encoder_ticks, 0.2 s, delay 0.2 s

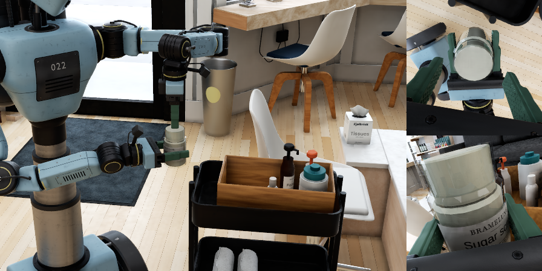R joints 29 3 -60 92 -127 15 -26, 405 225 891, 34 94 0, 94 -34 0, 66. L joints 92 48 -79 113 97 -102 119, 400 208 991, -1 1 -100, 80 -60 -1, 76. Torso joints 226. Camera 1720 -743 1683, -71 57 -42, 62 79 1
2377,2079,1362,3095,606,2222,1755,66,3095,2597,1153,3338,3148,890,3405,76,226

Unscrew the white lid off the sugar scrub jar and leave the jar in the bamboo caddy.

2376,2079,1363,3096,604,2223,1756,56,3058,2604,1137,3356,3110,921,3408,76,226
